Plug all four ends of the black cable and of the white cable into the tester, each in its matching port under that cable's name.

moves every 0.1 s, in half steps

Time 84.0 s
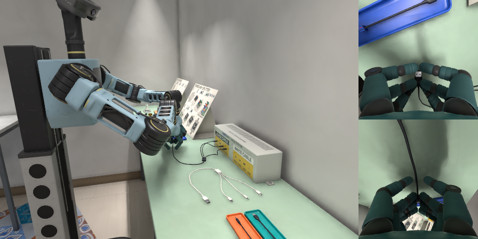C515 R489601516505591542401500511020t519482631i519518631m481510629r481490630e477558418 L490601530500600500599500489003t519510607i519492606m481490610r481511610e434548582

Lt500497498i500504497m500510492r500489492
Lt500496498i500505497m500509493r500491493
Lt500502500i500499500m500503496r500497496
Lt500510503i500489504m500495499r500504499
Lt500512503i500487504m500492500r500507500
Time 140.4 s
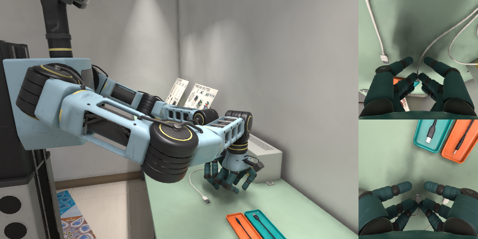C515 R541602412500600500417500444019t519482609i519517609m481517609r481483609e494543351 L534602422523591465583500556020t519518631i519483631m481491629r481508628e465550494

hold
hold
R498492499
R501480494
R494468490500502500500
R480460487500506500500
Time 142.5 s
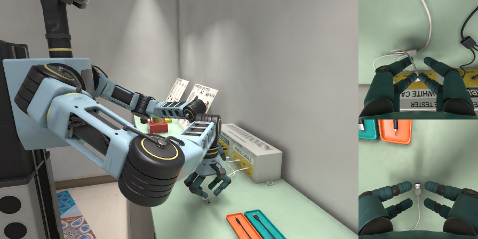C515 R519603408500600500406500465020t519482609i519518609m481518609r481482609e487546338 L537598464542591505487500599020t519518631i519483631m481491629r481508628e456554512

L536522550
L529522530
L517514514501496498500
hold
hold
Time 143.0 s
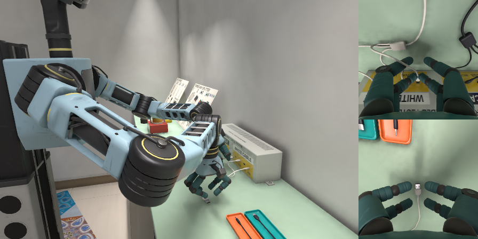C515 R519603408500600500406500465020t519482609i519518609m481518609r481482609e487546338 L541601469541591510478500598020t519518631i519483631m481491629r481508628e457553510

hold
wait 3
L499498502500504496500
L503500504499506493500
L505500503
L507500504
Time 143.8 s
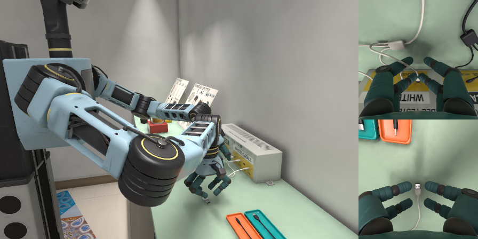C515 R519603408500600500406500465020t519482609i519518609m481518609r481482609e487546338 L542602469544589509480500598020t519518631i519483631m481491629r481508628e457554511

hold
hold
L500498500501500498500
hold
hold
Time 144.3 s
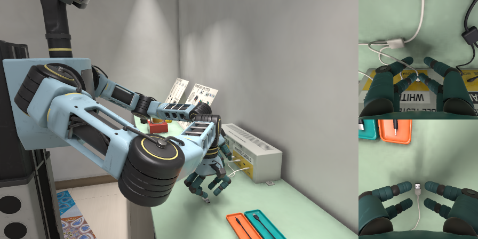C515 R519603408500600500406500465020t519482609i519518609m481518609r481482609e487546338 L543601469545589509480500598020t519518631i519483631m481491629r481508628e457554511

hold
hold
L499498502500500504500
L499496502498502508500
L503496502
L505496503
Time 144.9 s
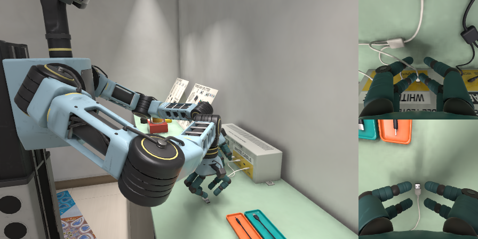C515 R519603408500600500406500465020t519482609i519518609m481518609r481482609e487546338 L543601469542590508481500598020t519518631i519483631m481491629r481508628e458553510

L509498505499500502500
L510500506
L513500505
L516500504
L518500505
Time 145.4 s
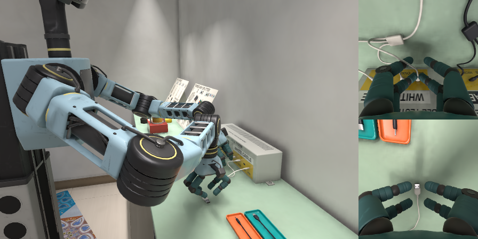C515 R519603408500600500406500465020t519482609i519518609m481518609r481482609e487546338 L544601470541591508481500598020t519518631i519483631m481491629r481508628e459552509

L519500506
hold
hold
hold
hold
L505500503
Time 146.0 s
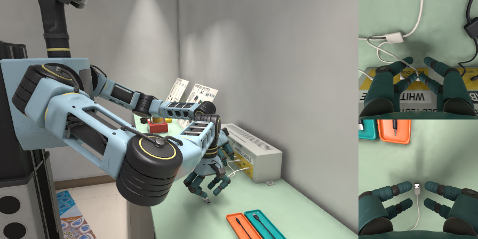C515 R519603408500600500406500465020t519482609i519518609m481518609r481482609e487546338 L545601470541591507481501598020t519518631i519483631m481491629r481508628e459552508

L497500501
L496500500
L493500501
hold
hold
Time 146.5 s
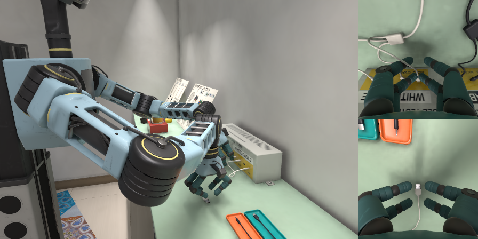C515 R519603408500600500406500465020t519482609i519518609m481518609r481482609e487546338 L545601470542591508481501598020t519518631i519483631m481491629r481508628e459552509

hold
hold
Lt500502500i500497500m500486503r500515503
Lm500484503r500517504
Lm500482503r500519504
Lm500493501r500506501
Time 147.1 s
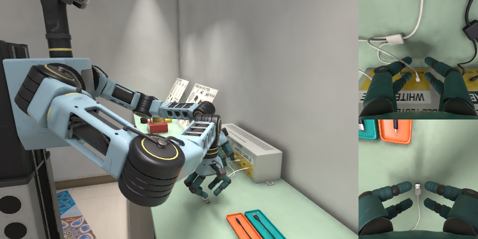C515 R519603408500600500406500465020t519482609i519518609m481518609r481482609e487546338 L545601470541591508481501598024t519520631i519480631m481477631r481524632e459552509

L497490501m500501500r500499500
L493476501
L491464504500510500500
L487460511500528500500r500498500
R497510501 L486462517500544500500
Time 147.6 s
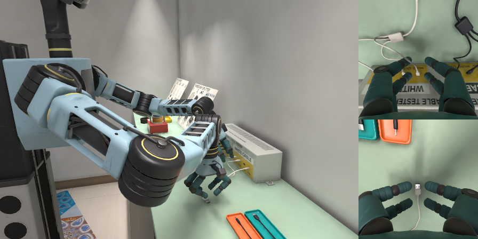C515 R519603408500600500406500465020t519482609i519518609m481518609r481482609e487546338 L543596470542591504489500599025t519520631i519480631m481479631r481521631e458551511

R499530502 L486464522500554500500
R498542503 L487466520500552500500
R498542503 L489472517500544500500
R499530502 L491482511500530500500
Li500501500
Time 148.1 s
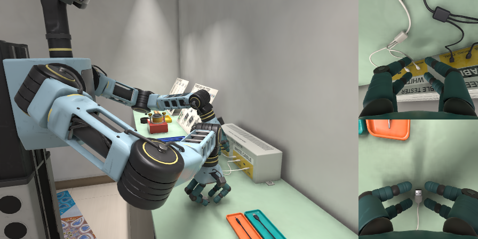C515 R519610408500600500406500465020t519482609i519518609m481518609r481482609e486548339 L541591474541591492519500598025t519520631i519479631m481479631r481520631e455549519

hold
hold
L497498501
hold
hold
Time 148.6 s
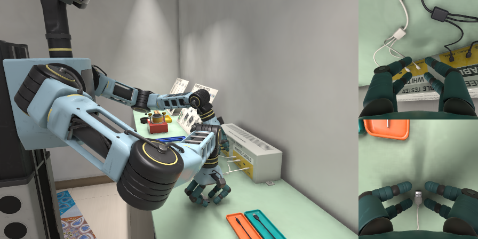C515 R519611408500600500406500465020t519482609i519518609m481518609r481482609e486548339 L541591474541591491521500598024t519520631i519480631m481479631r481520631e454549520

hold
Rt500503500i500497500m500496500r500503500 Lt500498500i500502500m500503500r500498500
Rt500505500i500495500m500495500r500505500 Lt500496499i500505498m500506498r500494498
Rm500495500 Lt500498500i500502500m500502500r500498500
Rt500505500i500495500m500495500r500505500
Rt500505500i500495500m500495500r500505500
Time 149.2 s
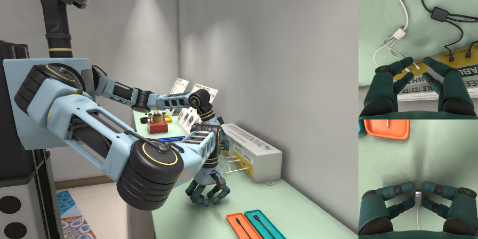C515 R519611408500600500406500465010t519488609i519513609m481513609r481487609e486548339 L541591474541591491521500598019t519518631i519483631m481482631r481517631e454549520

Rt500505500i500495500m500495500r500505500
Rt500505500i500495500m500501500r500499500
Rt500505500i500495500m500501500r500499500
Ri500495500 L498500499
Rt500502498i500496497m500494497r500506497 L487500486500508500500
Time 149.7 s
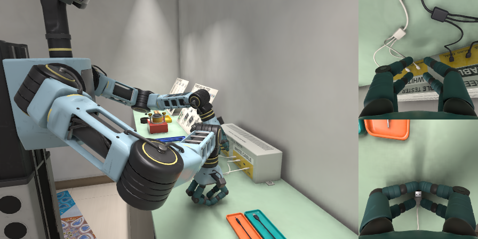C515 R519611408500600500406500465000t519494609i519507610m481511609r481488609e486548339 L541591474541591491521500598020t519518631i519482631m481482631r481518631e454549520

R498498499t500501499i500498498m500495499r500505499 L475504468500518500500
R498494499 L454506443500532500500
R498492499 L439510420500544500500
R499482502t500501499m500496498r500504498 L429512406500552500500
R499470506500496500500 L426512399500556500500
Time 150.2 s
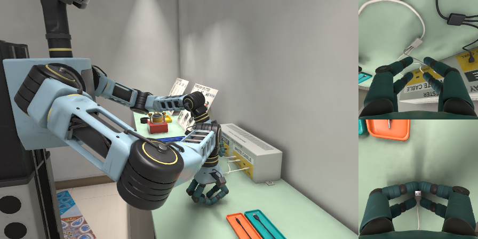C515 R519610408500600500406500465000t519494609i519507609m481510610r481489610e486548339 L533592462539591483541500591020t519518631i519482631m481482631r481518631e453551520

R504460514500484500500 L424514398500558500500
R511458522500472500500 L425512396500558500500
R515464522500468500500 L425514396499558502500e510508478
R513474518500472500500 L426514395499556502500e516508472
R508484511500480500500 L439518400499550502500
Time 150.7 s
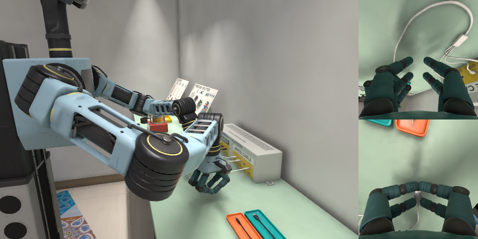C515 R521603412500600500413500451000t519494609i519507609m481510610r481489610e489545342 L518595441529591470573500568020t519518631i519482631m481482631r481518631e454553517

L456524407498542499500
Rt500500499 L477528426498528499500
L496532445
L505524466
L504514484500502500500
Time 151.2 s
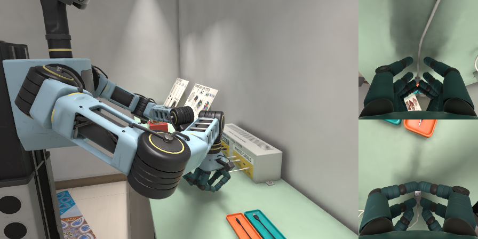C515 R522602412500600500415500447000t519493608i519507609m481510610r481489610e490545343 L513600427523591464585500553020t519518631i519482631m481482631r481518631e457555509

Rt500502499
Rt500502500
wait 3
Rt500500499 L503500495
L506502490
L507504488500502500500
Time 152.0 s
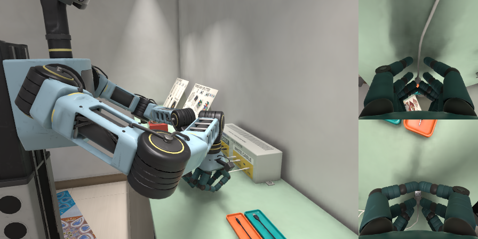C515 R522602412500600500415500447000t519494609i519507609m481510610r481489610e490545343 L514602425522591464585500553020t519518631i519482631m481482631r481518631e458555507

L506502490
Rt500502499
hold
hold
hold
Lm500513497r500486495
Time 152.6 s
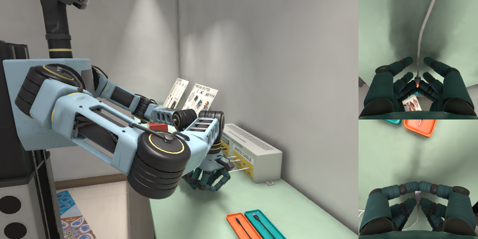C515 R522602412500600500415500447000t519494608i519507609m481510610r481489610e490545343 L515602424522591464585500552020t519518631i519482631m481482631r481518631e458555505

Rt500500499 Lm500515495r500485495
L497500501m500515495r500485495
Lm500515493r500486494
Rt500501500 Lr500486493
hold
Rt500502500
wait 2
Rt500500499i500499499m500497498r500503498
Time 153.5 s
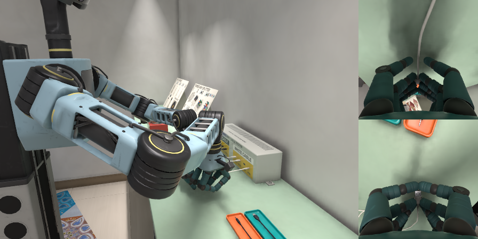C515 R522602412500600500415500447000t519494609i519507609m481510610r481489610e490545343 L515602424522591464585500552020t519518631i519482631m481489630r481509629e458555505

Rt500494500i500504499m500501498r500499498
Rt500489500i500510500m500506499r500495499
Rt500489500i500510500m500508499r500493499
Rt500493500r500494500
hold
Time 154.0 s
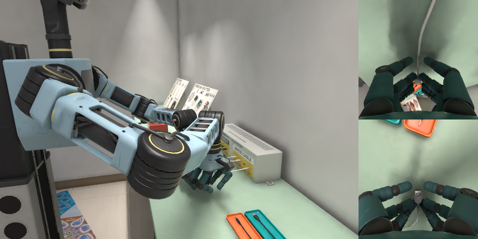C515 R522602412500600500415500447018t519483609i519516609m481517609r481483609e490545343 L515602424522591464585500552020t519518631i519482631m481489630r481509629e458555505

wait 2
R498492499
R502480497
R503464490
R503448486
R498436483 L500496504500494500500
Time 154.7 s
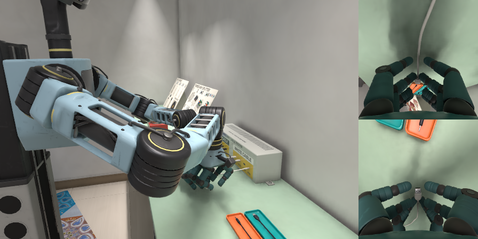C515 R522597411500600500415500447020t519482609i519518609m481518609r481482609e490543341 L515602424522591464585500552020t519518631i519482631m481489630r481509629e458555505

R493430484 L499492513501482503500
R486434488 L503486524503466504500
R487448490 L506482535503450506500
R490464494 L509478542502440508500
L511476543504434509500
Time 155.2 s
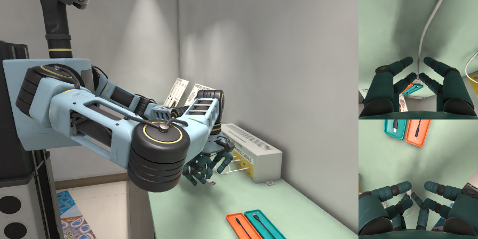C515 R521586408501600500415501447020t519482609i519518609m481518609r481482609e490539339 L516600428527592471571502570020t519518631i519482631m481489630r481509629e458555507

L515476543504432509500
L520478543504432509500
L530484544504432509500
L546490549504432509500
L561498555506432510500
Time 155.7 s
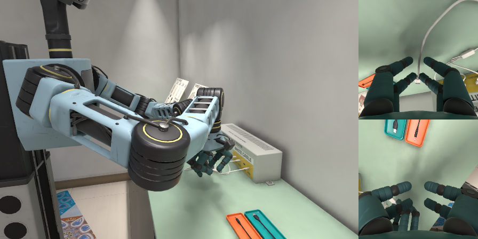C515 R521585408500600500415500447020t519482609i519518609m481518609r481482609e490539339 L521596436530594485535503593020t519518631i519482631m481489630r481509629e459555505

L571504558506432510500
L576506556505436507500
L575508551505440507500
L566512541504452505500
L554518530
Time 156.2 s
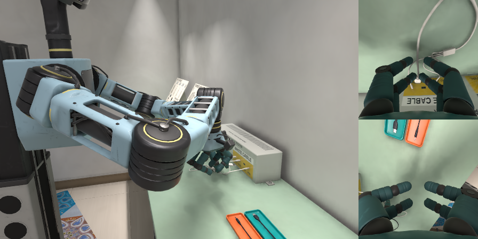C515 R521585408500600500415500447020t519482609i519518609m481518609r481482609e490539339 L537598448526597503488501599020t519518631i519482631m481489630r481509629e464551497

L539518520
L522514510501496498500
hold
hold
hold
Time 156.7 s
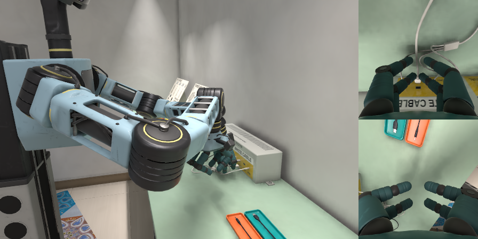C515 R521585408500600500415500447020t519482609i519518609m481518609r481482609e490539338 L542601451525597505481500598020t519518631i519482631m481489630r481509629e466549493

L497498501
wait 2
L501496503498498495500
L505496503499498490500
L509496505499498490500
L510498506
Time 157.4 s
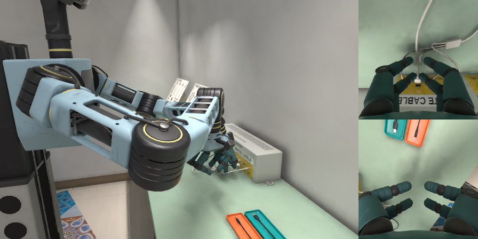C515 R521585408500600500415500447020t519482609i519518609m481518609r481482609e490539338 L543600451529595505481501598020t519518631i519482631m481489630r481509629e465549494

hold
L503498502
hold
hold
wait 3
L498500503499500493500
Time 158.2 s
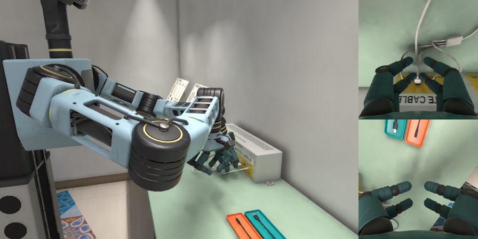C515 R521585408500600500415500447020t519482609i519518609m481518609r481482609e490539338 L544600451530595505481501598020t519518631i519482631m481489630r481509629e465549494

L498504503501502487500
L497506505501504482500
L495506504501506482500
hold
L496502503499502493500
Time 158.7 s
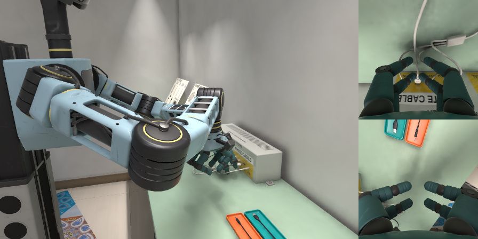C515 R521585408500600500415500447020t519482609i519518609m481518609r481482609e490539338 L544601452540592504483503599020t519518631i519482631m481489630r481509629e463552498

hold
hold
hold
hold
hold
L500498500
